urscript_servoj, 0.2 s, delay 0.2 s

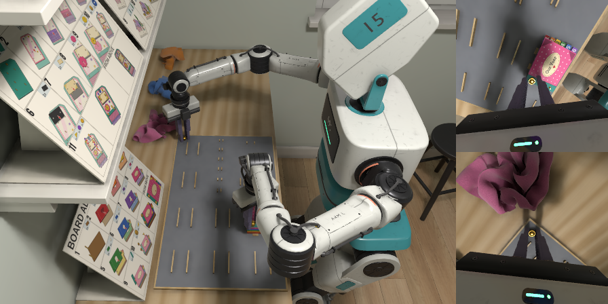R joints 86 31 -93 54 90 -84 -98, 607 -283 821, 0 -1 -100, -85 -53 0, 17. L joints 103 39 -107 125 93 -77 -152, 350 132 859, 0 0 -100, -83 -55 0, 26. Torso joints 310. Base. Camera 417 828 1863, 1 -70 -71, -100 -2 1
servoj([1.4957, 0.5384, -1.6209, 0.9491, 1.5644, -1.4641, -1.7189]) # right
rq_move(221) # right
servoj([1.7914, 0.6778, -1.8702, 2.1769, 1.6185, -1.3445, -2.6599]) # left
rq_move(203) # left
set_torso([0.310])
set_base([0.000, 0.000, 0.0000])

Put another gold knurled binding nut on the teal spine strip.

rq_move(239) # right
servoj([1.7912, 0.6732, -1.8711, 2.1707, 1.6224, -1.3447, -1.8307]) # left
set_base([0.000, 0.000, -0.0003])
